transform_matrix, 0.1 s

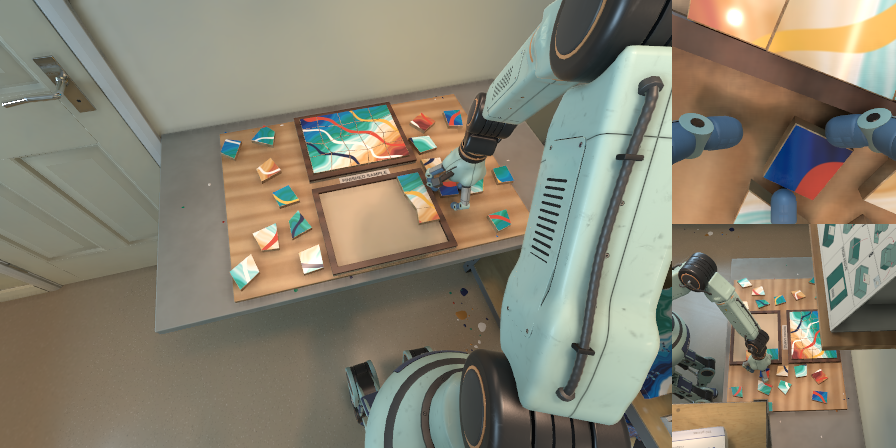R 414 -194 25, 0 -1 -100, 99 -15 0, 58, tips 0 -37 138, 32 18 138, -32 18 139. Base. Camera 37 195 685, 47 -11 -87, -23 -97 0
matrix: 0.147 0.989 0.002 0.414 0.989 -0.147 -0.006 -0.194 -0.005 0.003 -1.000 0.025; gripper: 0.058; thumb: 0.000 -0.037 0.138; index: 0.032 0.018 0.138; middle: -0.032 0.018 0.139
base: 0.000 0.000 0.000

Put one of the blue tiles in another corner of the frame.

matrix: 0.147 0.989 0.002 0.415 0.989 -0.147 -0.006 -0.194 -0.005 0.003 -1.000 0.025; gripper: 0.050; thumb: 0.000 -0.031 0.135; index: 0.030 0.017 0.135; middle: -0.030 0.017 0.136
